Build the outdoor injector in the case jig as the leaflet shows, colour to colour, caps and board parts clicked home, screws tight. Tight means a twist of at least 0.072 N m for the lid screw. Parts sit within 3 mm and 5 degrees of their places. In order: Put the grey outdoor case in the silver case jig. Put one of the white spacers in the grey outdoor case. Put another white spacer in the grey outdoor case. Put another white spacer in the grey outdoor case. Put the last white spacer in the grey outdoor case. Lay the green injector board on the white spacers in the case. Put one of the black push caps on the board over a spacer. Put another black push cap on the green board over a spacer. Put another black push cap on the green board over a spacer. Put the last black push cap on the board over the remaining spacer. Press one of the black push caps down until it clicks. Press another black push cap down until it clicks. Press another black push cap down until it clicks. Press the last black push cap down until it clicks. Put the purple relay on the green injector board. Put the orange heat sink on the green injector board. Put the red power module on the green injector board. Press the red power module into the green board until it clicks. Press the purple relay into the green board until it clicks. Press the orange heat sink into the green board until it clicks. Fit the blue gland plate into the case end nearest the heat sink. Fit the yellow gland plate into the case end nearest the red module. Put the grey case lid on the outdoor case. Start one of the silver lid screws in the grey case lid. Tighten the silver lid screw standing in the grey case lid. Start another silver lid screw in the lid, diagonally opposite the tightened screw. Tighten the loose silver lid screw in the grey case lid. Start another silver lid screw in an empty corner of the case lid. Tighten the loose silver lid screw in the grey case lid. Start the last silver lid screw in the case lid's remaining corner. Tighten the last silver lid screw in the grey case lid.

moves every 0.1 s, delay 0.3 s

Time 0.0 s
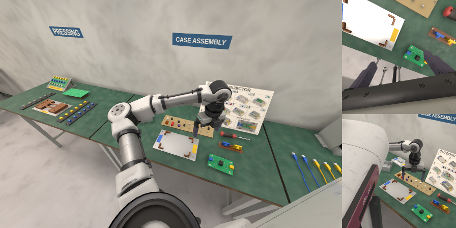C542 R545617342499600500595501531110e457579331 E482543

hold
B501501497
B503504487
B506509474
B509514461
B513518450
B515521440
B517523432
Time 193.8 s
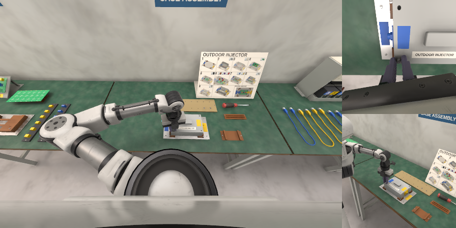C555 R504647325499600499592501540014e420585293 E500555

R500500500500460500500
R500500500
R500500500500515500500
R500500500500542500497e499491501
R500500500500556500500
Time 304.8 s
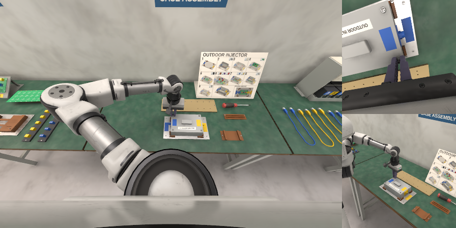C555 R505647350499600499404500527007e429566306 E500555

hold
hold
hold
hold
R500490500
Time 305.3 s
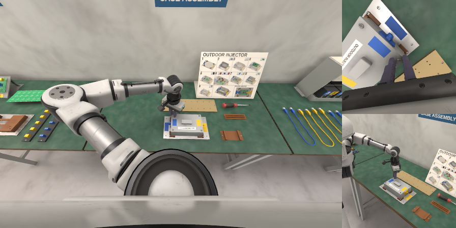C555 R505647350499600499416500554018e429567306 E500555

R499482500500498500500
R497483498500488500500
R494490497500476500540e496490492
R492494496500464500540e496490491
R490494496500457499540e494491488
R489493495500454499540e494492487
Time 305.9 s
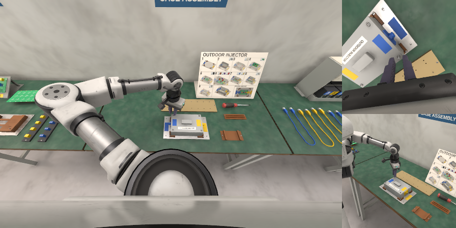C555 R504641350499600499408500539018e428563304 E500555

R489493495500454500540e494490487
R489494495500454500527e495490487
R489494495500453500500e495488486
R489494495500453500500e496489487
R489494495499453500500e496489487
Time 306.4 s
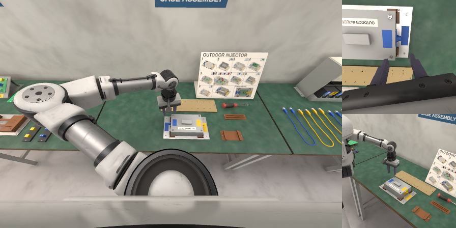C555 R498638347500600499408500461059e425559297 E500555

R488494495499453500500e496488486
R488495495500453500500e497488486
R488495495500454500500e495495486
R488495494500454500500e492506486
R488496494500453500500e492504485
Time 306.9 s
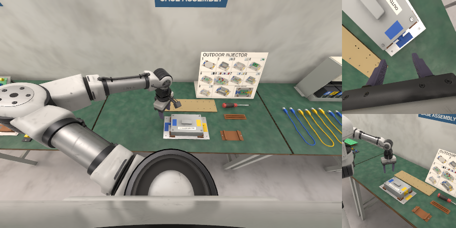C555 R492635345501600500467500406059e423552290 E500555

R488496495500453500500e496495486
R487496495499453500500
R488496495499453500500e493503486
R487497494500453500500e493507486
R487498494500454500500e495500485
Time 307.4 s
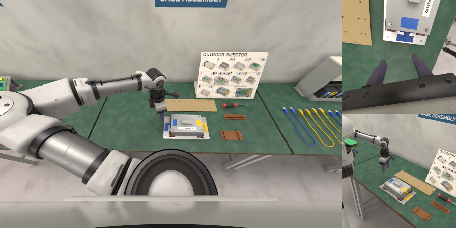C555 R486633342500600500548500412059e420551283 E500555

R487498495500454500500e499491486
R488498495500455500500e497498487
R490498495500464500500e494510489
R492499496500476499500e495511491
R495500498499488499500
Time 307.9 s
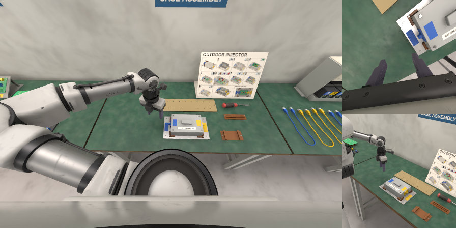C555 R479631339500600500598500482059e418552276 E500555

hold
R500500500500499500500
hold
hold
hold
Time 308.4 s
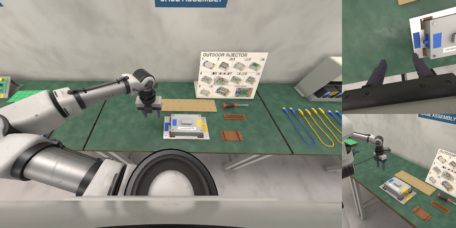C555 R477631338501600500600499498059e416554273 E500555

hold
hold
hold
hold
hold
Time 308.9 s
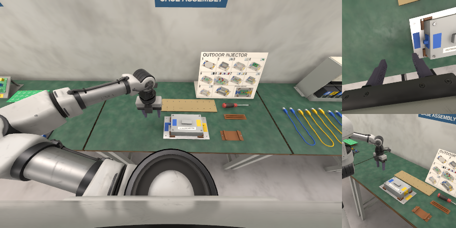C555 R477631338501600500600499498059e416554273 E500555

hold
hold
hold
hold
hold
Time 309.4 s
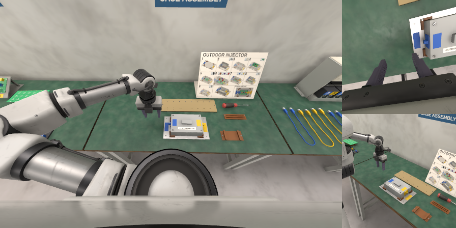C555 R477631338501600500600499498059e416554273 E500555

done
